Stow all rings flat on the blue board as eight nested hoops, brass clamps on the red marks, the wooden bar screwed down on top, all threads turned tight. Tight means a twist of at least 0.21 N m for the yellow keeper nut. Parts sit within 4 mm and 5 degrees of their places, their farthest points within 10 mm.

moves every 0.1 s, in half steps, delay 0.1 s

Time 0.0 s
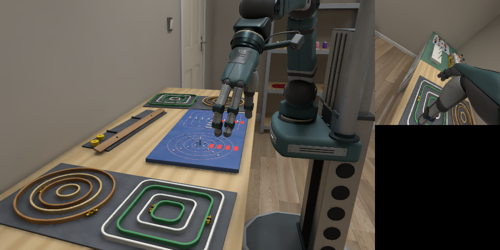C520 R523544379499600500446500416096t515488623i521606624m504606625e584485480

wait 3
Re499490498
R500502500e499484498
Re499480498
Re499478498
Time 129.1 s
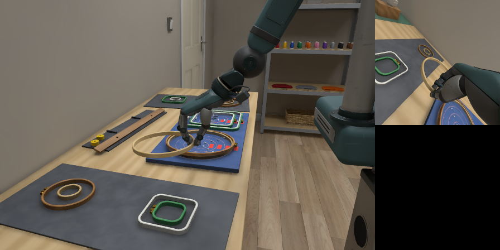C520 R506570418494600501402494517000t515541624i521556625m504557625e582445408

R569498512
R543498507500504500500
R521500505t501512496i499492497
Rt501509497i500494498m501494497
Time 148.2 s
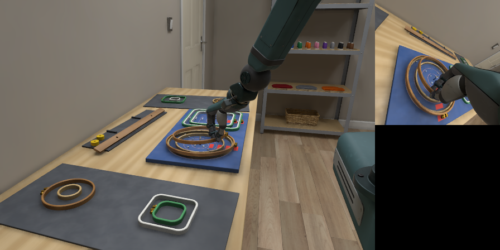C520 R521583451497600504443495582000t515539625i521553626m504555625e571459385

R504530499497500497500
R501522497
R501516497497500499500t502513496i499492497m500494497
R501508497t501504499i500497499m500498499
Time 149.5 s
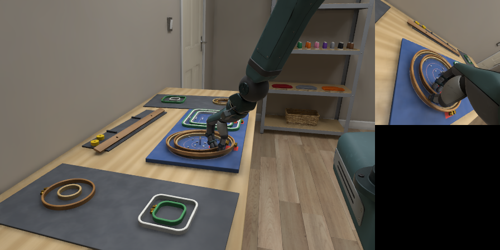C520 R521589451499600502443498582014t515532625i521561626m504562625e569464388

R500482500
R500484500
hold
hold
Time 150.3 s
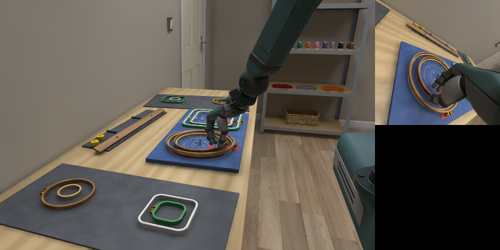C520 R521586451499600502443498582018t515531625i521563626m504563626e570462387

Rt500467498i499529499m500537498
R500500500t500467493i500535490m500536493
Rt501469488i500533484m500535485
Rt501474483i500523486m500521487
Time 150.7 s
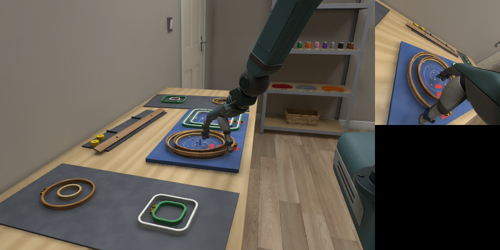C520 R521586451499600502443498582096t515485622i521610621m504611622e570461387

Rt498484488i500514489m500512491
Rt499493492m500507494
R497500503t500497497i500504497
R490500513
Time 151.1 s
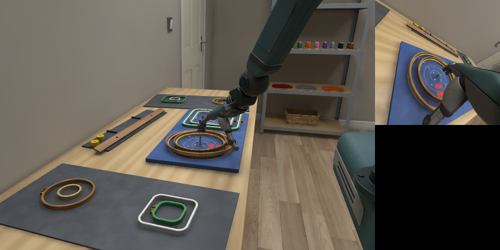C520 R521586451499600502443498582096t515464607i521629608m504629609e570461387

R477500530
R462502551
R455504560499498498500
R455504560
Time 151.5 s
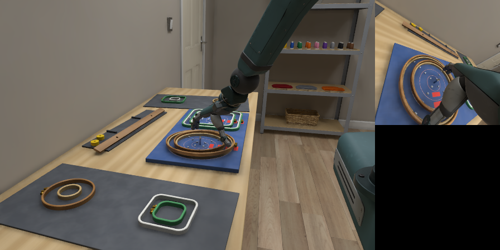C520 R515586459499600501443499582096t515463607i521630607m504630608e568465389

R465508548500500500500
R479520528
R492530512
R497530503
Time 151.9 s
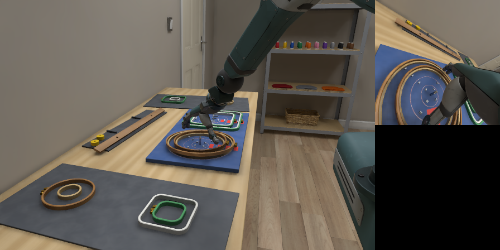C520 R509588467500600500442500582096t515463607i521630607m504630608e565474394

R500526500
R500522500500500500500t498501500
R500518500m500500501
Rt499501500
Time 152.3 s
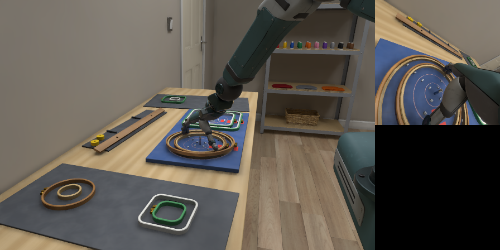C520 R508594467500600500442500582096t515463606i521630607m504631607e563478396

Rt500501500
Rm500499501
Rt501501501
Ri500499500
Rt501501502
R501502497
R501494497m500499501
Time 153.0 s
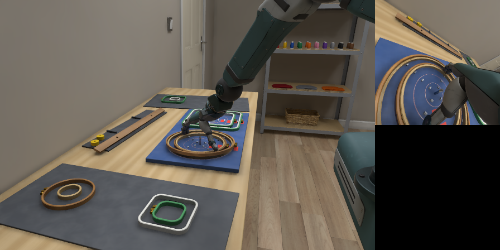C520 R508594468499600501442499582096t515463605i521630607m504631608e563478396

R500478500
R500456500t500501501
R500440500t500507506i500490509m500489509
R502436499t500512510i500488510m500488510
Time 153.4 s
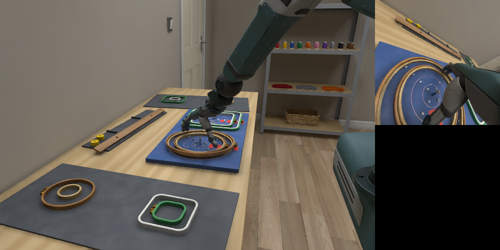C520 R508589467500600501442499582096t515464607i521629607m504630609e564475394

R502444499t500511508i500489509m500487509
R500460500t500509505i500488508m500487508
R500476500t500505503i500488508m500488508
R500490500t500504502i500488507m500488505
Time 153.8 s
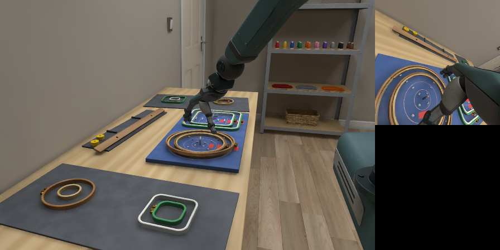C520 R508579467500600501442499582096t515475616i521618617m504617619e567468391

Rt500503502i500486504m500488502
Rt500504502i500487502m500488500
Rt500508504i500489500m500488500
Rt500508504i500493499m500488500
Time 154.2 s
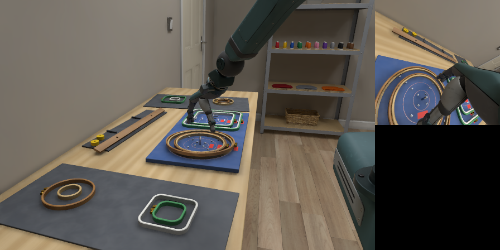C520 R508577467500600500442499582096t515482620i521598627m504599625e567468391

Rt500510504i500491499m500488500
Rt500510502i500489500m500488500
Rt500509501i500489500m500488500
Rt500512500i500488500m500488500
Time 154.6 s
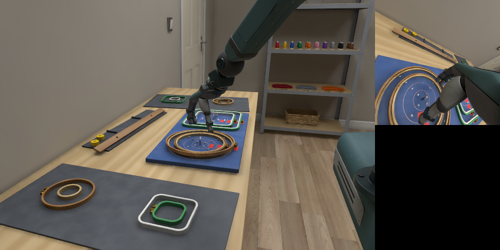C520 R508577467500600500442499582077t515493624i521585625m504584625e567468391

Rt500512500i500488500m500488500
Rt500511500i500488500m500488500
Rt500511500i500488500m500488500
Rt500512500i500494500m500495500
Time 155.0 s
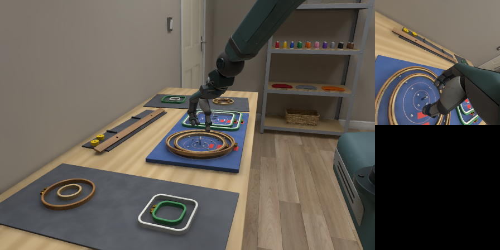C520 R508577467500600500442499582048t515507624i521571626m504569625e567468391

Rt500512500i500494500m500496500
Rt500512500
Rt500512500
Rt500509500
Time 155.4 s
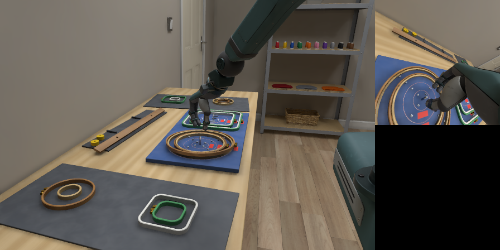C520 R508577467500600500442499582026t515521625i521562626m504562625e567468391

Rt500504499i500496499m500498499
Rt500503500i500499500m499500500
Rt500494500i500511500m500510500
Rt500482500i500522500m500520500
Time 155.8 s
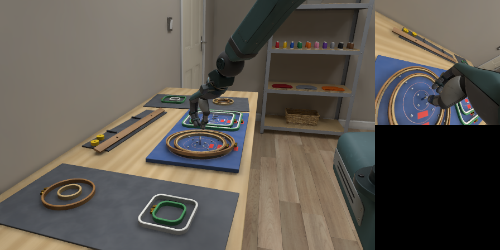C520 R508577467500600500442499582016t515529624i521559625m504560625e567468391

Rt500473500i500531500m500532500
Rt500467499i500536498m500535499
Rt500466494i500538491m500536494
Rt500468489i500533485m500537483
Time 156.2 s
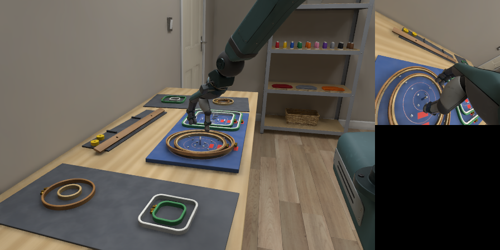C520 R508577467500600500442499582075t515503625i521593626m504593626e567468391

Rt500474485i500521487m500526484
Rt499483487i500510492
Ri500507494
R497500499t500497496
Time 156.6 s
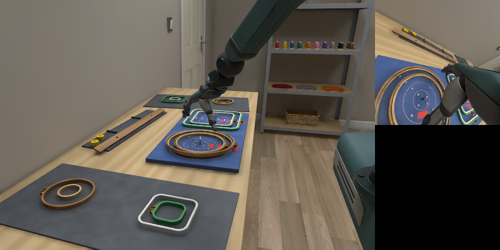C520 R508577467500600500442499582096t515467611i521625611m504629609e567468391

R491506493500498500500t500498498i500503497
R479512485500496500500
R461524470500492500500
R445534459500488500500
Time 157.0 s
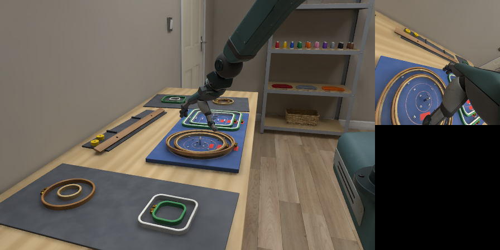C520 R507578466500600500441500581096t515464607i521630607m504630608e566468390

R444536455500488500500
R450534459501490502500
R468538472501494502500
R483542485500496500500
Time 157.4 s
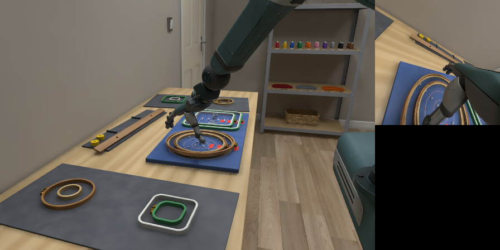C520 R496584458500600500435500576096t515464606i521630607m504630608e560473389

R496538495
R499528498
R499522498
R500520500
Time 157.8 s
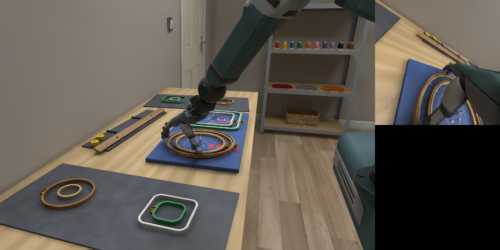C520 R493593455500600500433500574096t515463606i521630607m504630608e557478390

hold
R502510499
Rt500501501
Rm500498502
hold
Rt500501501
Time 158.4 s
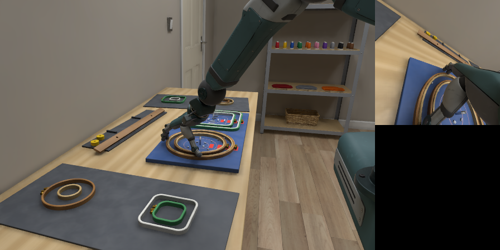C520 R493594455500600501433499574096t515463606i521630607m504632607e556479391

hold
R502500499t500502501m500497502
R502488499
R500466500m500497502
R500444500t500504505i500494505m500493506
R499434498t500511510i500488510m500488510
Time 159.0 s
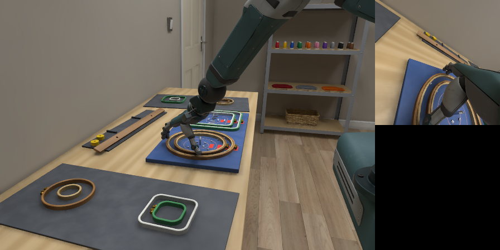C520 R493591455500600500433499574096t515465606i521630607m504629609e557476390

R500436500i500488509m500488509
R500452500t500509506i500488508m500488508
R502468499t500506504i500488508m500488508
R500484500i500490507m500488506
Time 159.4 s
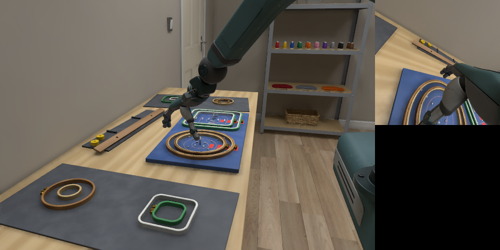C520 R493579455499600501433499574096t515475616i521617617m504616620e560469386

Rt500504502i500488506m500488503
R500500500t500505502i500485503m500487501
Rt500508504i500488501m500488500
Rt500510505i500489500m500488500
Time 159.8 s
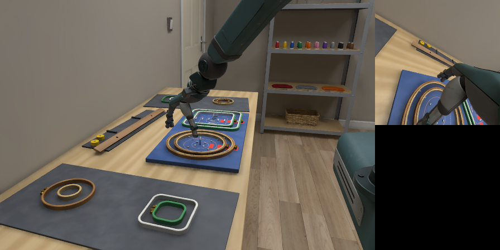C520 R493577455499600500433499574096t515481619i521604625m504602625e561468386

Rt500511504i500490500m500488500
Rt500511502i500488500m500488500
Rt500510501i500489500m500488500
Rt500511500i500489500m500488500
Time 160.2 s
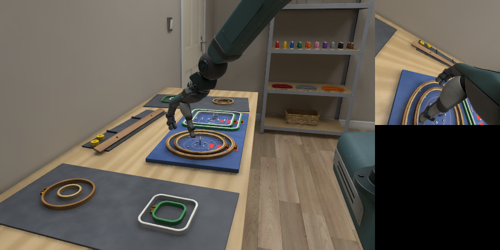C520 R493577455499600500433499574076t515494625i521586626m504585625e561468386

R498500490500498500500t500510500i500488500m500488500
R494500474500496500500t500510500i500488500m500488500
R491498448500492500500t500510500i500487500m500488500
R485498418500488500500t500510500i500494500m500494500
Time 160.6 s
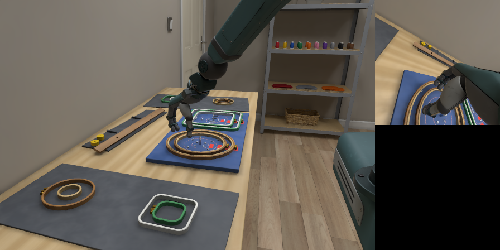C520 R493577453500600501432499574048t515507625i521571626m504570626e561467385

R486498398499486498500t500510500i500493500m500495500
R490500390497484499500t500512500
R493500387497484499500t500513500
R495498386497484499500t500513500
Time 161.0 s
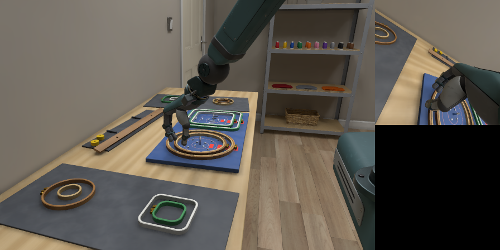C520 R491576433500600500425500566027t515519625i521562626m505562626e560460376

R499498387497484499500t500506498i500496498m500498499
R505498386497482499500t500505500i500500499m499500500
R512498386499482498500t500503500i500501500
R516498387499482498500m500501500
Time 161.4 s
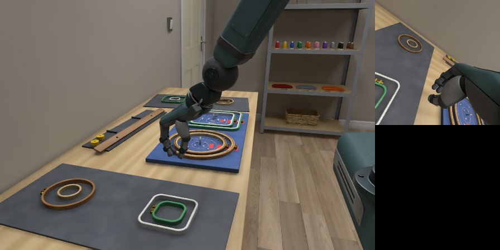C520 R491576409501600500418501557014t515531624i521558624m504560625e561453366

R521500387497482497500t500501500
R526500389497482497500
R530498394497482499500
R531498402499484498500
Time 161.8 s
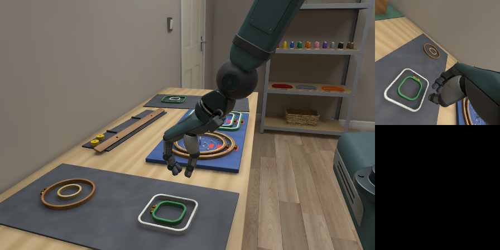C520 R496576389502600499411502546013t515533625i521561625m504561625e563447356

R526500423497486499500
R519500450499492498500
R509500473499496498500
R502500489
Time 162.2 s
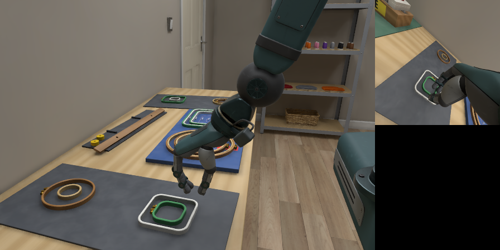C520 R503576370503600499407503536013t515533625i521561625m504561625e567444350

R500500496
R499500498500500500500
hold
B505500503
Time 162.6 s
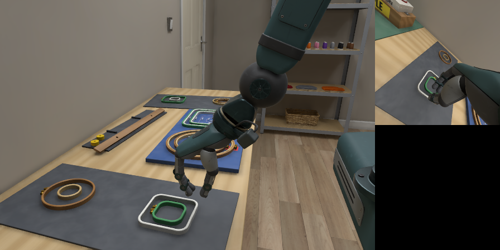C520 R503576369503600499406503535013t515533625i521561625m504561625e567443349

B516500510
B526500517
B527500518
B516500512
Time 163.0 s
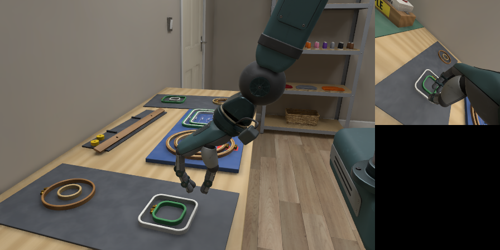C520 R504576373503600499405504532013t515533625i521561625m504561625e568443354

hold
hold
hold
hold
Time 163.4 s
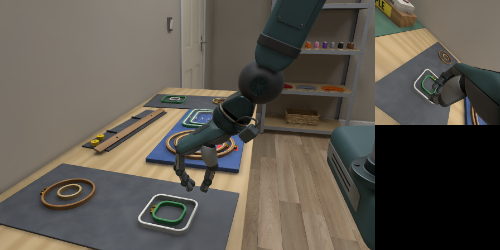C520 R503576373503600499405504531013t515533625i521561625m504561625e568443357

hold
hold
hold
hold
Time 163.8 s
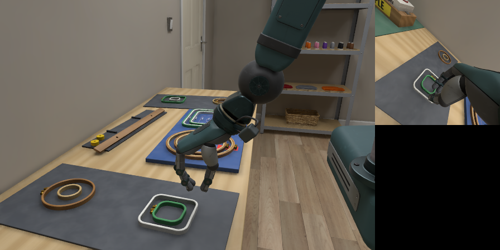C520 R503576374503600499405504531013t515533625i521561625m504561625e568443357

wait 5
R499500498
hold
hold
hold
R498512501
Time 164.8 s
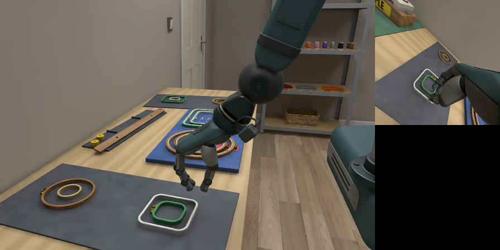C520 R503576374503600499405504531013t515533625i521561625m504561625e568444357

R496528500501500502500
R492548501
R492562501501500502500
R494562502501500504500
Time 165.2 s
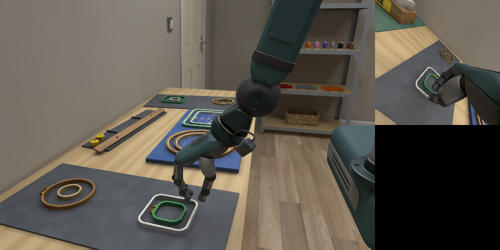C520 R502582374503600499405503531013t515533625i521561625m504561625e563447358

R499552503
R504536500501500504500
R507522497
R511514496
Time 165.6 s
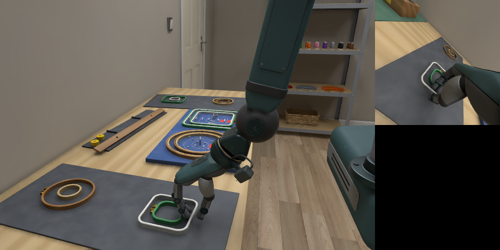C520 R502593374500600500405500531013t515533625i521561625m504561625e553455362

R511510496
R507508497
hold
hold
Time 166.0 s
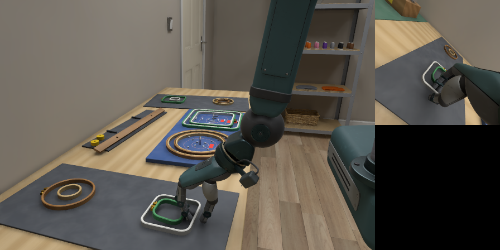C520 R503594374499600500405499531013t515533625i521561625m504561625e552456362

Rt500506500i500495500m500496501
hold
Rt500506500i500495500m500496501
Rt500506500i500495500m500495500
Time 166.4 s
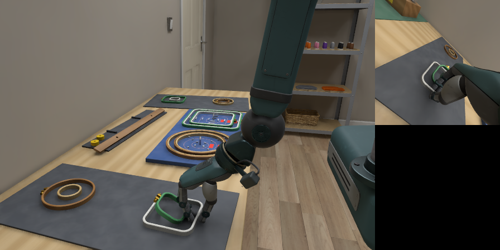C520 R504595374499600500405499531004t516537625i521557625m504556625e552456362

Rt500506500i500494500m500501500
Rt500505498i500497499m500499499
Rt501510496i499494497m500497498
Rt502516493i499491495m500494497
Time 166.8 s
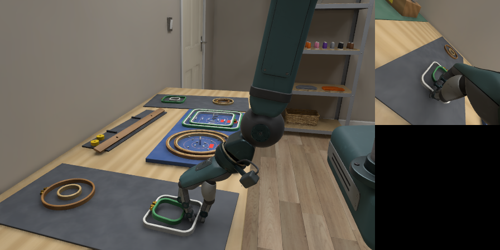C520 R504595373500600500405500531002t515539625i521555626m504556626e552456362

R500504500i499490495
Rt502517494i500490496m500494498
R498498501
R496486501
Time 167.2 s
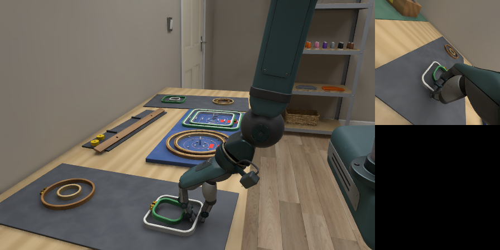C520 R504595373500600500405500531000t515539624i521554625m504555625e552456362

R496468501
R498452501
R498436501
R494420502
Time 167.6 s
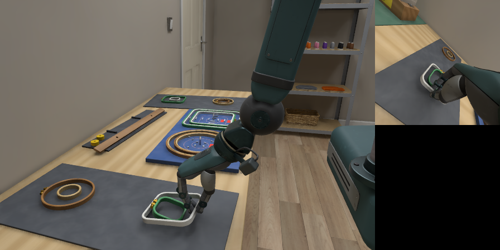C520 R503587374500600500405500531000t515540624i522555625m504555626e557452360

R496426501
R498446501
R498470501
hold
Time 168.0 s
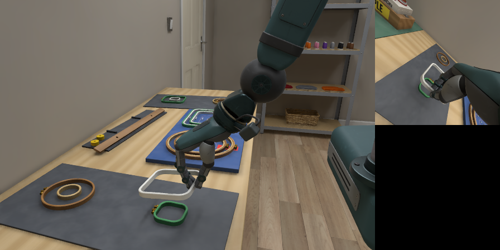C520 R502573374500600500405500531000t515540624i522555625m504555626e569443356

R500498500
hold
hold
hold
R509500495
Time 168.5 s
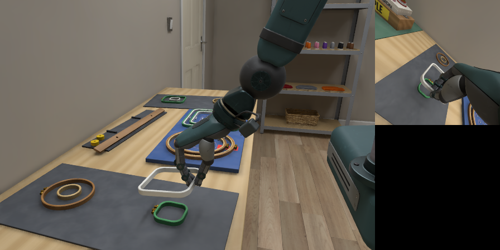C520 R502573374500600500405500531000t515540624i522555625m504555626e570442356

R519502488500498500500
R533502481t502515494i498488495m501493496
R543504477500498500500
R537504479500498500500
